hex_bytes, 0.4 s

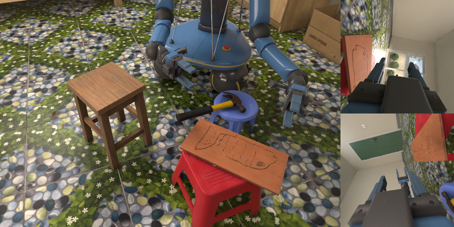R 78 577 779, 65 7 -76, -1 100 8, 64. L 410 606 602, -43 1 -90, 0 -100 -1, 64. Camera 1004, 0 70 71, 100 0 0

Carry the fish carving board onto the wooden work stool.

8149D282280080080051B80062B80380080080051B
